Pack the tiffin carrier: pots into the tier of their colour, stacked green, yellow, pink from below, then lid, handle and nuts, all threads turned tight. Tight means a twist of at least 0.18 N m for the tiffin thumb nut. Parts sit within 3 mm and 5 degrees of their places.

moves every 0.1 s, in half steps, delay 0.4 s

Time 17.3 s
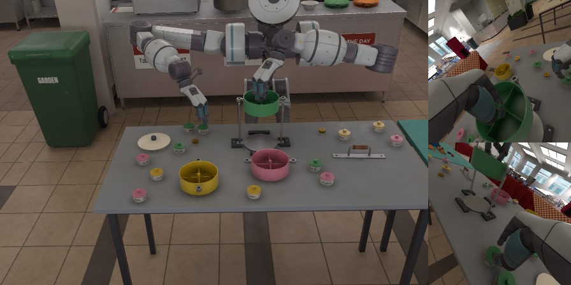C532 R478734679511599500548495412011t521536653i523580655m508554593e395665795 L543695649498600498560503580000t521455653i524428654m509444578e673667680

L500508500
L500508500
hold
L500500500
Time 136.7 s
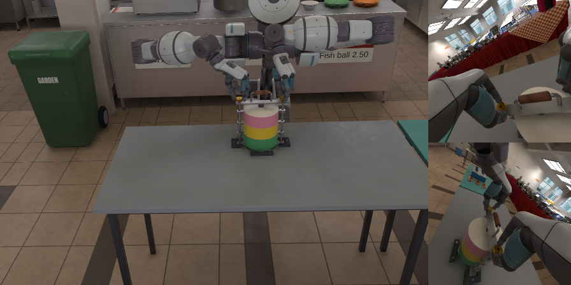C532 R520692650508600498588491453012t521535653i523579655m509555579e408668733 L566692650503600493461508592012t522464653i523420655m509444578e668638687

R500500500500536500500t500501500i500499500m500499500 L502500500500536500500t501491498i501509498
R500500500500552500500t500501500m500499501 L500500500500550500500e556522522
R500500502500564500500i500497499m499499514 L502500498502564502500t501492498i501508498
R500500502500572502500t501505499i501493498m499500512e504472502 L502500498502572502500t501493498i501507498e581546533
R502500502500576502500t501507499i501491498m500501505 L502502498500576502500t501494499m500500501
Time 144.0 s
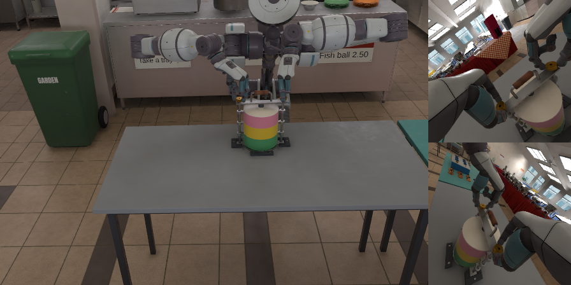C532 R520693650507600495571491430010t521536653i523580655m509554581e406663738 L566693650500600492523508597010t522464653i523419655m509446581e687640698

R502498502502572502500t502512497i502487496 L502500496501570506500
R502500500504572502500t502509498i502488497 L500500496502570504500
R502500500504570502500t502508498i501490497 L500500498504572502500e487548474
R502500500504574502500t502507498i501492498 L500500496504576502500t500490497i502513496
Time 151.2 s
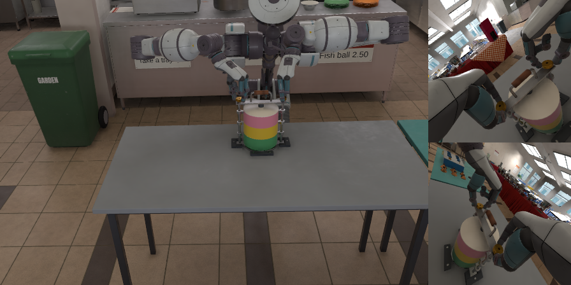C532 R520693651507600494566491426011t520535653i523580655m509554581e406665737 L566693650499600492530508595010t521463652i523419655m509446582e687642697

R504498502502572502500 L500498498502570504500t502488497
R504498500504572502500t502512497i501486496e551454437 L500500498502570504500e500548486
R502498500504570502500 L500500498502572504500
R502500500504574502500 L500498498502574502500
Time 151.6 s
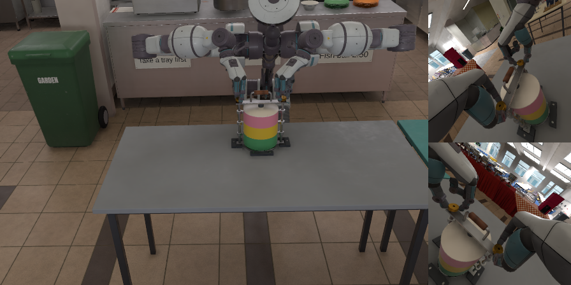C532 R519693651502600493518493402012t521535653i524580655m509555579e409662733 L566693650494600493575510566010t521463653i523419655m509445580e699652702

R504500500506582501500e574454428 L498500498502582502500e453548451
R504498500506586501500 L498500498502586502500
R504498500504574502500t504513497e572454446 L498498500502580500500
R502500500504556502500e555446472 L498500500500568498500
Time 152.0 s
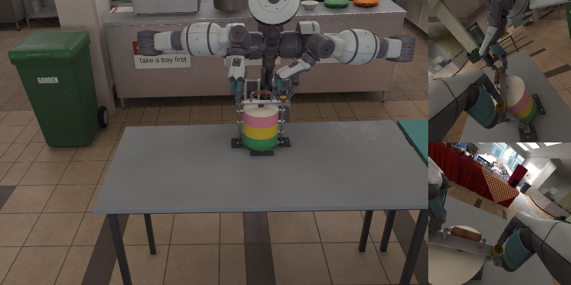C532 R519693651499600495466495406012t521535653i523579655m509555579e419654721 L566693649489599498598511519011t521463653i523419655m509444578e699663699

R502498502502532502500 L498498502500542498500i502514496
Lt501488497
hold
R502498500500502500500
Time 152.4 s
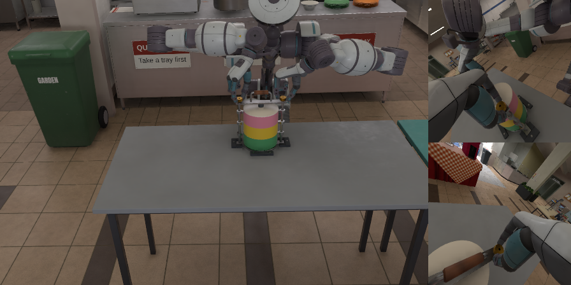C532 R519693651498600499421497439012t520535653i523579655m509555579e433646708 L566693649489599505591512461011t522464653i523420655m509444578e687672688

L502500502500500500500
hold
Rt503511498i501490498 L500498500t502490498i502511497
R502500500502498500500t501504499i500496499e500494502 L502500500500498500500t501496499i501504499
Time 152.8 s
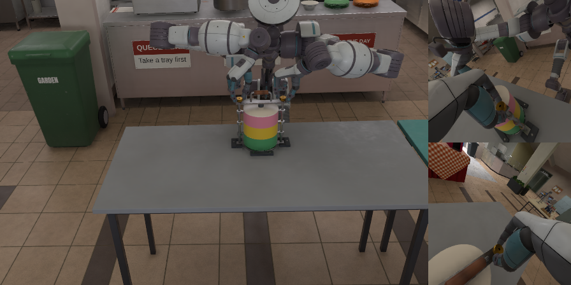C532 R519693651497600499415497447012t521535653i523579655m509555579e437641706 L566693649491599506586511450012t521464653i523420655m509444578e681674684

R502500500500494500500t500499500i500500499 L502500500500496500500t500501500i500499500
R502500500500490500500i500501500 L502500500500492500500
R502500502500486500500t500499500 L502500500500486500500t500501500
R500500502500468500500t500499500 L504500500500468500500t500501500i499500500e536488524
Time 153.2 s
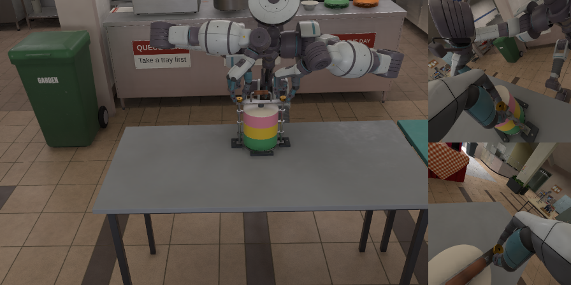C532 R519693651497600499415497447012t521535653i523580655m509555579e437641706 L566693649491599506586511450012t521464653i523420655m509444578e681674684

R500500500498446500500t500497500i500501500 L504500500500446500500t500503500i499498500
R500498502498432502500i500502499e440522552 L504498504500430500500e563472553
R498498504496424502500 L503498506498422500500i500499499
R498500502496422500500m500499504 L501498506498420500500e554452554
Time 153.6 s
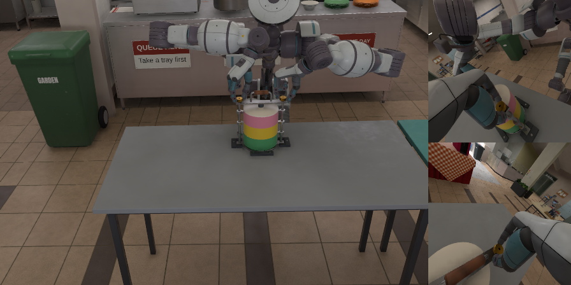C532 R520693651497600499421497439015t521534653i523582655m509555579e436641707 L566693649490599506590511458014t521465653i523418655m509444578e683674685

R496500502496424498500i500501500m500499508e434548567 L500500504498424502500
R496500500494428497500m500499509 L498500502498428502500i500501500
R496500500494432497500m500500507 L498498502498430500500
R496502500496432498500t501500500m500500506e456544555 L500500502498430498500m500501504
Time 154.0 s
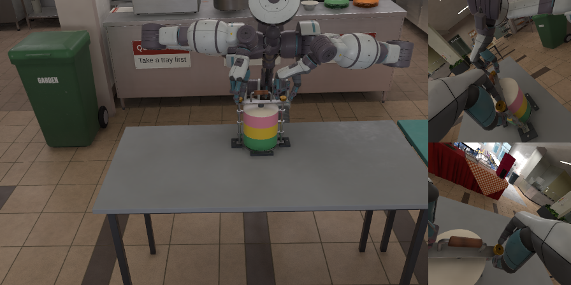C532 R520693651496600496462495408018t521531653i523584654m509555579e425646717 L567693649490600500599510508018t521468653i522415655m509444578e695667695

R496500498498430496500m500500503 L498500502498428498500m500502508e483474492
R496500498498428496500m500500503 L498500502500428498500m500501508e467508468
R496502498498428496500 L498500498500426498500m500501504e456510457
R496502496498428496500 L498500498500426498500m500500502
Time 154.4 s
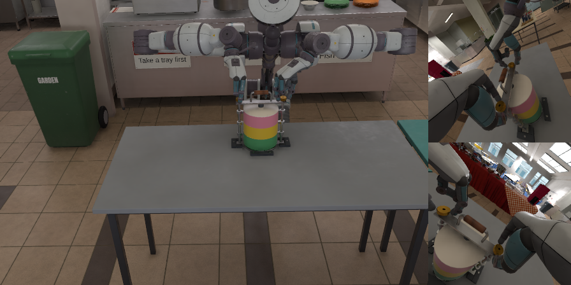C532 R520693651500600493514493401018t521531653i523585654m509554589e413656729 L567693650492600495581510558018t521468653i523415655m509444578e700656703

R496500498498428496500 L496498502500426498500m500500502
R496500498500426496500 L496498502500424496500t501501500m500500503
R496500496502424496500e514520465 L496498500502424496500m500500503e414448462
R499502494502422496500 L496500498504422496500m500500503
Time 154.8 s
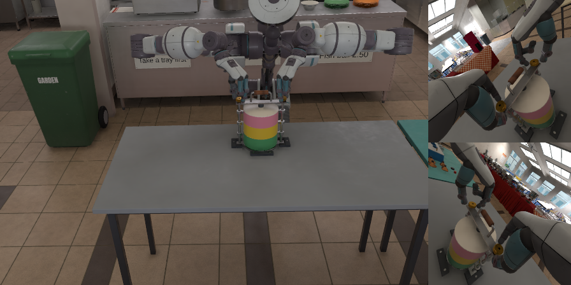C532 R520693651505600493562491422018t521531653i523585654m509554593e407663737 L567693650496600493540508591017t521468653i523415655m509446586e694654698

R501502494502414498500 L498500498504414496500m500500503e400456463
R501502494502406498500 L498500498504406498500e392436476
R502500496502418498500 L498500500502412498500m500499502e400410499
R504500498502438500500 L498498500500426496500e417424505
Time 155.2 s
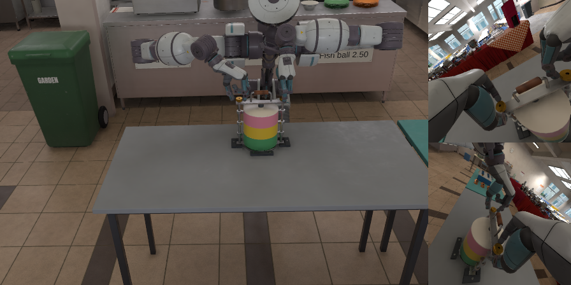C532 R519693651510599497594489467018t521531653i523585654m509554593e408668734 L566693650500600494485506599018t521469653i523415655m509446590e680646690

R502498500502464502500 L500494502500454496500
R502498500502486502500 L500498502500482498500
L502500500
hold
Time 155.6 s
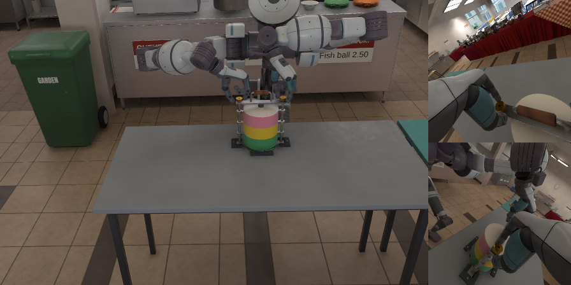C532 R519693650512599503596488527018t521531653i523585654m509554593e417671719 L566694650502600498429503570018t521469653i523415655m509446592e660633686

hold
hold
R502500500500502500500t500502500i500499500 L498500500500502500500t500498500i500502500
R502500502500504500500t500504500i500496500 L500500500500504500500t500496500i501504500
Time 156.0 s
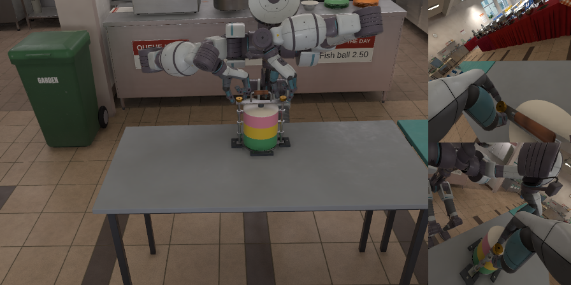C532 R519693650511599505592488537018t521531653i523585654m509554593e420672714 L566693650503600498420503559018t521469653i523415655m509446593e653629686

R502500502500506500500 L500500500500506500500i501504500
R500500502500508500500t500503500i500496500 L500500500500508500500t500497500i501504500
R498500500500512500500t500499500i500501500 L500500500500512500500t500497500i499500500
R498500500500518500500t501505499i501495499m500500499 L500500500500518500500t500496499i500506498m500500499
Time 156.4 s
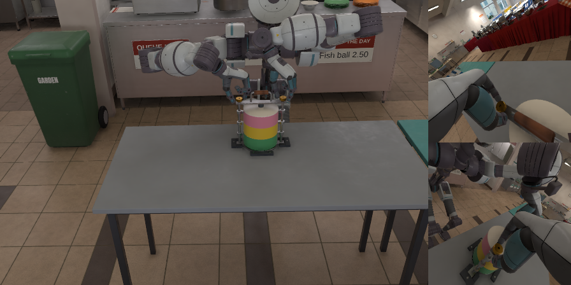C532 R520693650511599505592488536017t522532653i523585654m509554593e421672714 L566693650503600498420503560017t522468653i523416655m509446593e653629686

R498500502500532500500t501511497i502489497m500500496e476492534 L500500500500532500500t501490498i502512497m500501496
R500500502500548500500t501515496i502484496 L500500502498548500500t501486496i503517495
R500498504500568500500m500500496 L500500502496568500500m500500496e568512524
R498500504498582500500i502485496m500500496 L502500502496582500500t501486496i502516496m500500496
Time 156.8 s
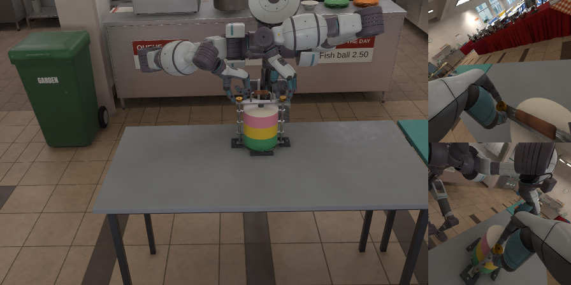C532 R520693650511599505595488529014t521534653i523583655m509554593e419672715 L566693650503600498425504566013t522465653i523417655m509445593e655629686

R500498504498572500500m500500496e465484564 L502498502496572500500m500500496
R500498502498548498500t503514497m500500496 L502500500498546502500m500500496
R500498502498530498500m500500496 L500500500500530502500m500500496
R498500502498526500500 L500498500500524502500
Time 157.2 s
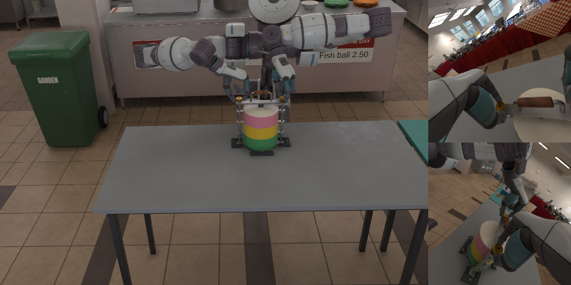C532 R520693650510599501599490488010t520536652i523581654m509554588e413670725 L566693650503600496459505591011t521464652i523419654m509446588e665631689

R500498502500524500500t504513497i501488497m500500496 L500500500498524502500m500500496e529512513
R500498502500524500500t503511497i501490497m500501497 L500500500498524502500
R500500502500524500500t504513497i502488497 L500498500500524502500
R500500502500524500500t504515496i502486496m500501499e497488512 L500500500500524502500m500498498
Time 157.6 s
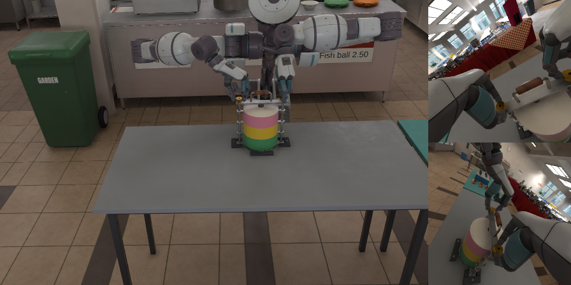C532 R520693650510599496589489456011t520536653i523580654m509554583e408668734 L566693650501600493492507599011t522463652i523419655m509446583e677636693

R502498502500526500500m500501499 L500500500498526500500
R502500502500540502500 L500498500498540500500e538526516
R502500502500558502500 L500500500500558502500
R504500502502570502500e510486485 L504500500500570504500e559548529
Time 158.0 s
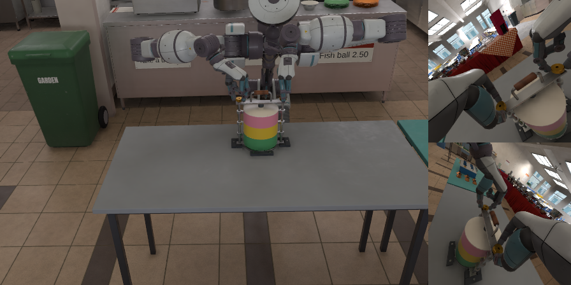C532 R519693651509599495579490440011t520536653i523581654m509555579e406667737 L566693650499600493510507599011t522464652i523419655m509446580e683639696

R504500502502572502500e518494466 L504500498500572504500
R504500502502572502500 L502500498500572504500
R504498500502572502500 L502500498500572504500
R504498500504570502500 L502500498502572504500
